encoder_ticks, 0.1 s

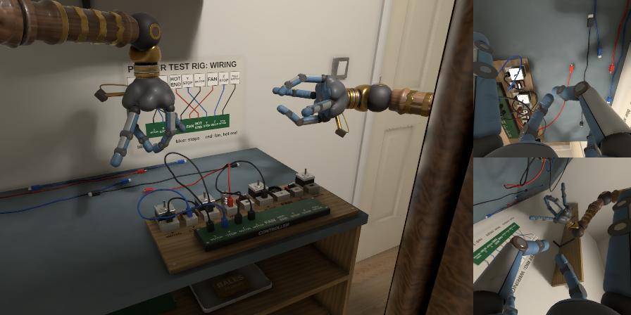R joints 95 47 -109 109 134 -48 -90, 583 -166 254, 33 94 0, 0 0 100, 24, tips 0 -22 179, 144 0 160, 0 22 179, -146 0 158. L joints 47 75 -99 105 74 -86 -80, 645 191 150, -1 0 -100, 76 65 -1, 1, tips 0 13 175, 142 0 161, 0 -8 174, -142 0 161. Torso joints 485. Base. Camera -177 386 451, 82 -44 -37, -47 -88 1
3125,2584,807,3294,3567,1497,1027,24,0,-22,179,144,0,160,0,22,179,-146,0,158,2582,2901,924,3243,2885,1072,1141,1,0,13,175,142,0,161,0,-8,174,-142,0,161,485,0,0,2048

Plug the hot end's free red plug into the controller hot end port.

3125,2584,808,3294,3568,1497,1027,24,0,-23,178,146,0,157,0,21,178,-145,0,158,2562,2893,883,3184,2870,1128,878,15,0,18,179,146,0,157,0,-17,179,-147,0,157,484,0,0,2048
